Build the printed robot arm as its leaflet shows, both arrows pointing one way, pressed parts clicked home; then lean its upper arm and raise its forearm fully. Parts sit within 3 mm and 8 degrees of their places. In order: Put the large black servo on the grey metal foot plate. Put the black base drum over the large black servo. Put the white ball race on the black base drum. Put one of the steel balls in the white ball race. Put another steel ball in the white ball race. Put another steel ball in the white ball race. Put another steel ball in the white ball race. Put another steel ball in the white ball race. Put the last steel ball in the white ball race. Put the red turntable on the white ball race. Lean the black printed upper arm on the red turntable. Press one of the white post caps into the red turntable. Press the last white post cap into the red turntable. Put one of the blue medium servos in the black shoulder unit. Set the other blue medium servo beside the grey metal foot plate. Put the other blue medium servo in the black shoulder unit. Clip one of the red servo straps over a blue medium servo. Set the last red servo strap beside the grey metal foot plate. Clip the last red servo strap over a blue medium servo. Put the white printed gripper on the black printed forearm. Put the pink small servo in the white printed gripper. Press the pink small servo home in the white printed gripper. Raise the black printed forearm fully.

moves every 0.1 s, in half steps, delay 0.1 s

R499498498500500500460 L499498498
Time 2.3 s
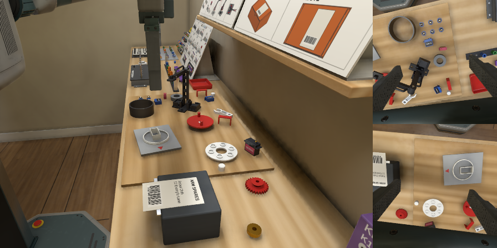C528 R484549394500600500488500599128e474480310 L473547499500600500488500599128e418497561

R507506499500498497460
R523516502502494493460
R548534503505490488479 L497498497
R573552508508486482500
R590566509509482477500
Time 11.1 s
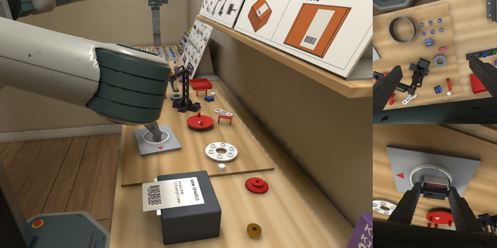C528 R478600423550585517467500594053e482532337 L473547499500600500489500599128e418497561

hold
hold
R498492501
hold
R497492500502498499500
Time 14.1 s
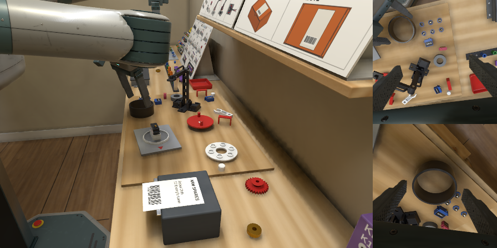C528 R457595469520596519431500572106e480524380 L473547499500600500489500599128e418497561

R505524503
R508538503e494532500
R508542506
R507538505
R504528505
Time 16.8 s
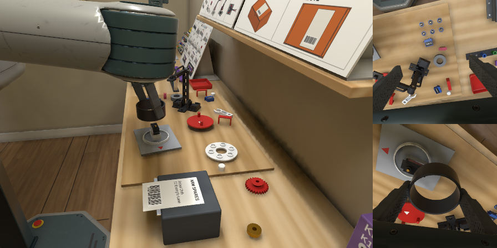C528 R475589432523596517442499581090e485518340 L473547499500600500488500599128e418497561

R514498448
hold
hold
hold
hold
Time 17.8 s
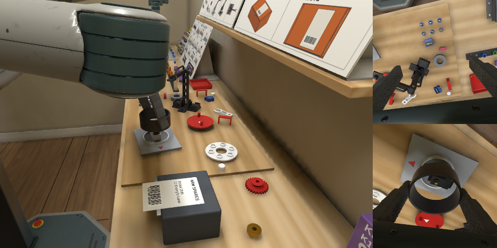C528 R479591421523596515444500583090e483519329 L473547499500600500488500599128e418497561

R497538497
R499534498
R499528498
R499524498
R499522498
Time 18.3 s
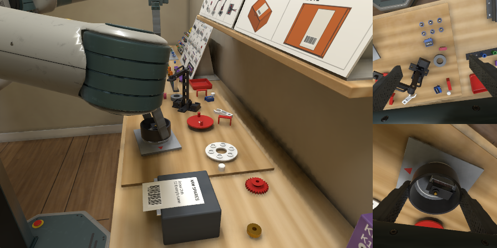C528 R479599421523596515444501583090e482524329 L473547499500600500488500599128e418497561

hold
R499506498
hold
hold
R497500497
R497500497498500501510
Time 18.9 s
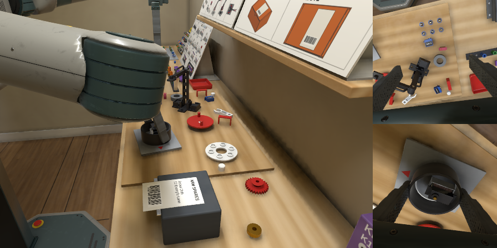C528 R479602421523596515444500583090e482526329 L473547499500600500488500599128e418497561

R497500497498500501507
R497494497
R493478495
R491460492
R489454491
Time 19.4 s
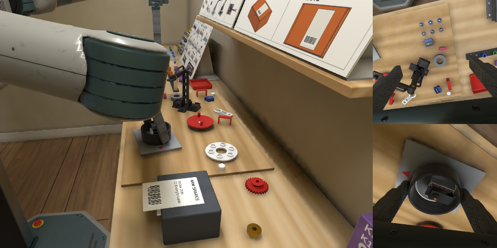C528 R479601421522596515444500583097e482526329 L473547499500600500488500599128e418497561

R489458491
R495468491
R499476490
R509482486500502500500
R517486483500504500509
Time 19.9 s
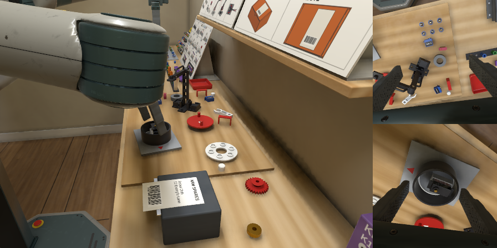C528 R477593419522596515444500583097e483521327 L473547499500600500488500599128e418497561

R528486478
R537484473500506500500
R542486472502506499500
R541490475502506499500
R540498479500506500500
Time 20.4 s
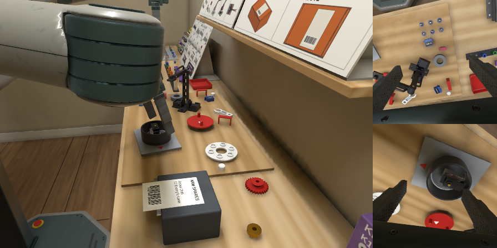C528 R484590415523596514447500585106e482518322 L473547499500600500488500599128e418497561

R544502480500506500500
R560510480500508500500
R580518476500508497500
R601526470500512497500
R614530467502512499500
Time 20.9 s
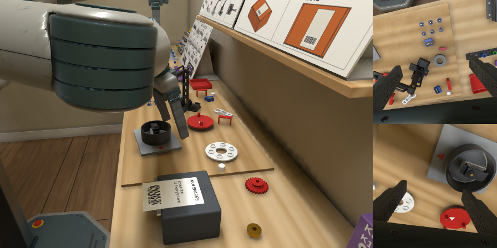C528 R495592411523596513451500587106e480518318 L473547499500600500488500599128e418497561

R623530465502514499500
R623528467502514499500
R603524472500512497500
R577518478500510497500
R545510488
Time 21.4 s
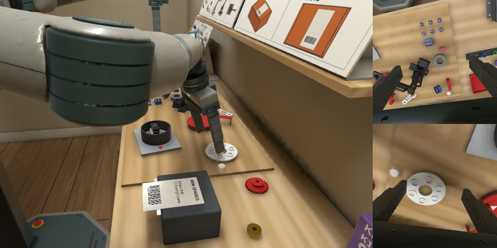C528 R520598404524596511460500591106e479521316 L473547499500600500488500599128e418497561

hold
hold
hold
hold
R501514502
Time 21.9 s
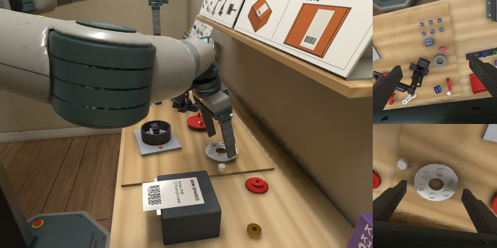C528 R526600403526596510462500592106e480522317 L473547499500600500488500599128e418497561

R505528506
R507536505
R508532503
R504520499
hold
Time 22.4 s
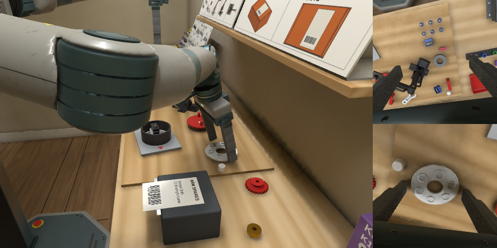C528 R528605404526596510462500592106e480525319 L473547499500600500488500599128e418497561

hold
hold
R497498500500498500476
hold
hold
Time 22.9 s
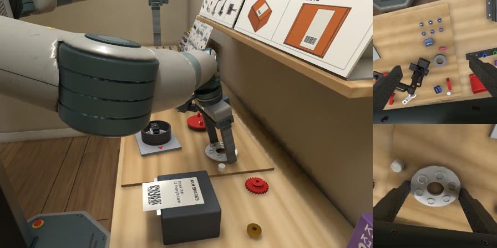C528 R528606404526596511461500592090e480525319 L473547499500600500488500599128e418497561

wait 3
R486482493
R471464491
R445446498
R417440508
R395440522
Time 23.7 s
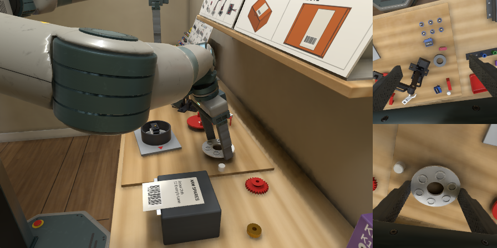C528 R524602403526596511461500592090e479523316 L473547499500600500488500599128e418497561

R382442531
R375452540500498503500
R372466548500494503500
R373482555500492503500
R375494558498490501500
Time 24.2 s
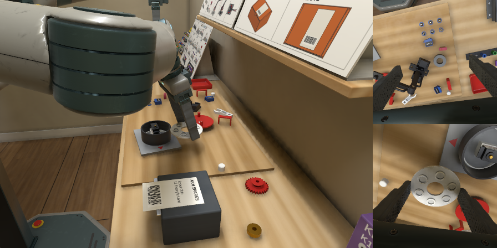C528 R500591410526596511460500592090e480518318 L473547499500600500488500599128e418497561

R394502552500492500500
R419504541500492500500
R452502524
hold
hold
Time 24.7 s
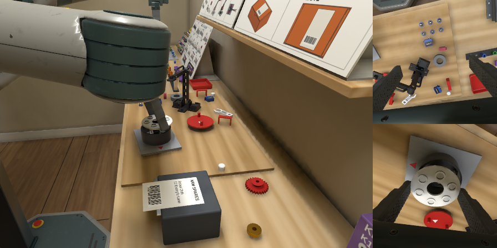C528 R480591421525596512455501589090e483520330 L473547499500600500488500599128e418497561

hold
hold
R497506500
R497514500
R497522500
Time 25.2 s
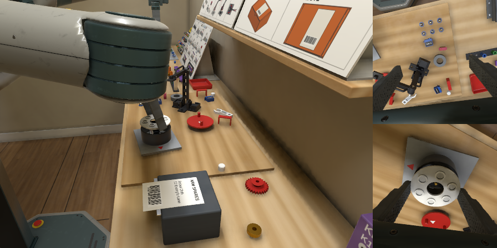C528 R479591421525596512455500589090e483521331 L473547499500600500488500599128e418497561

R499524498
R497518497
hold
hold
hold
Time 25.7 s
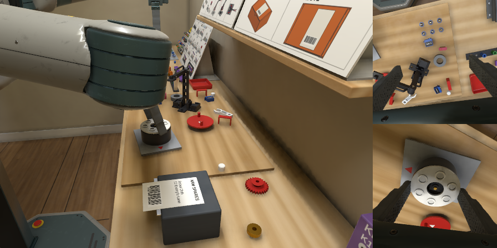C528 R479595421525596512454501589090e483523331 L473547499500600500488500599128e418497561

R499500498
R499498498501502502510
R499498498501502502507
hold
hold
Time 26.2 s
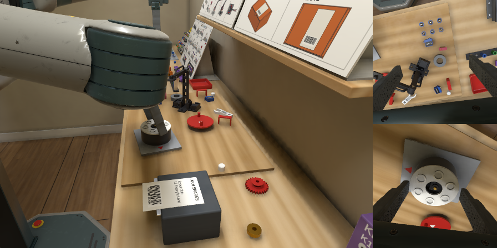C528 R479595421525596512455501589097e483523331 L473547499500600500488500599128e418497561

R497494497 L496500498500500500460
R493480495 L492516499500500500460
R489464491 L487538503500498500460
R485448473501504502500 L475572508500498500460
R485442452500512503500 L469598513502496499460
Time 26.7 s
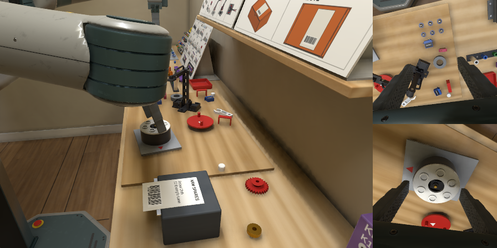C528 R478591420525596512455500589097e483522331 L472551500500600500488500599072e417498562

R486442422501522507500 L462616514502496499461
R487446397499530508500 L462620514500494500500
R489450380501536510500 L461622516e462546520
R489452374499538511500e461464385 L461622516500496500500
R489452374501538513500e453462382 L463622516502496499500e465546515
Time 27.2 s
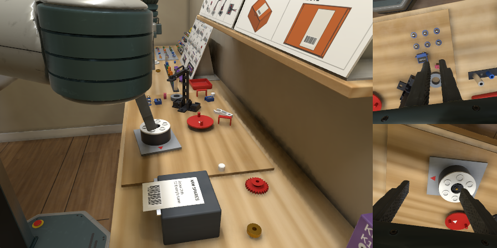C528 R476580402522597509473498596097e480514316 L465576503499600500485500599018e410509566

R489450374501536513500 L466616513500496497500e471546509
R487454376501536513500 L474602510e480550504
R489452374499538511500 L485574505
R489452374499538511500 L494542500
R489452374499538511500
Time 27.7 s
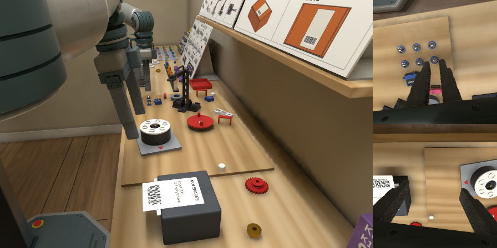C528 R474570376515599504500496600097e468507291 L460598506500600500483500598018e404517568

R487452376499538511500 L499504498
R489452377499538511500
R487452379498538513500
R489452377498536513500e404482420
R489452380501536513500
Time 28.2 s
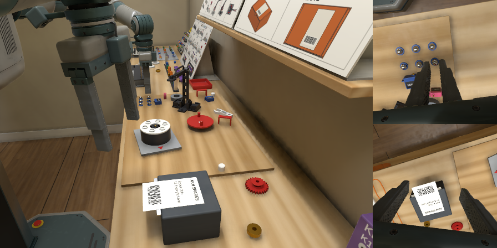C528 R472560350508600501528497596097e448503269 L460600506501600500483500598018e403518568

R490454384499536511500
R488462404499530508500
R492470427498522507500
R493482458498512504500
R497492481
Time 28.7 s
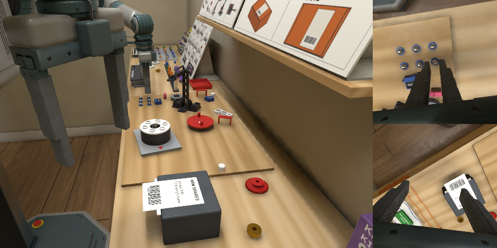C528 R470551328501600501549499587097e430501256 L459600506501600500483500598018e403518568

hold
hold
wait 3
L497496500
hold
hold
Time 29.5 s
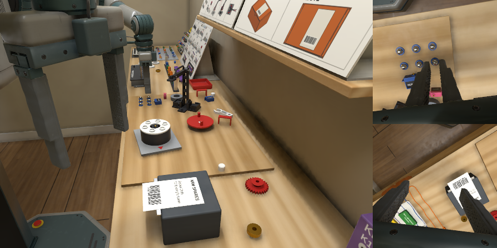C528 R470551327500600500550500587097e428501255 L460600506501600500483500598018e403518568

hold
L500516500
L501534502500498500500
L500544500
L500538500
L499522498
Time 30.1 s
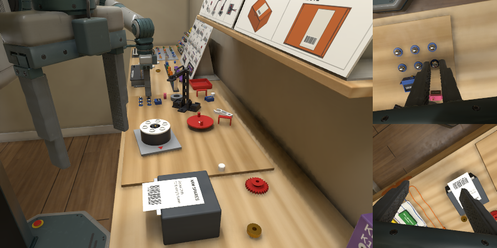C528 R470551327500600500550500587097e428501255 L460604506500600500482500598018e404520568

L497510500
hold
hold
L497502500500500500491
hold
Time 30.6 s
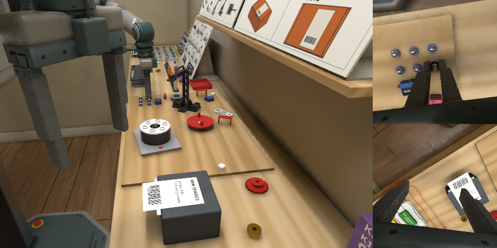C528 R470551327500600500550500587097e428501255 L460607506501600500482500598018e404521568

hold
hold
L498502501500500500497
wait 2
L500486497500502500500
L502468487
L510456457500506500500
L515456423500512500500e570494468
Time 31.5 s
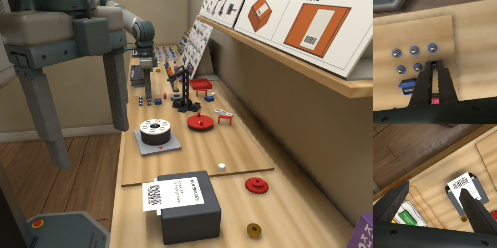C528 R470551327500600500550500587097e428501255 L460605505500600500482500598011e404521568

L523460395500516500500e597496453
L527464384500518500500e609498440
L527466379500518500500e611498433
L527466379500520500500
L527466379500520500500
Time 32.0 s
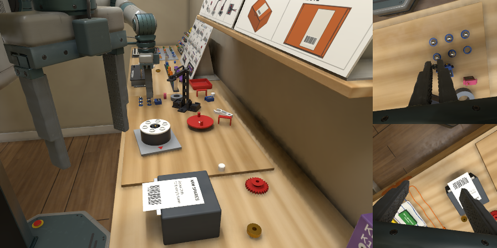C528 R470551327500600500550500587097e428501255 L465597485500600500493500600011e423520558

L526468377498518501500
L527474376498518501500
L528478377497516500500e594496397
R497498503 L530484376499516498500e588496394
L530490376499516498500e581500389
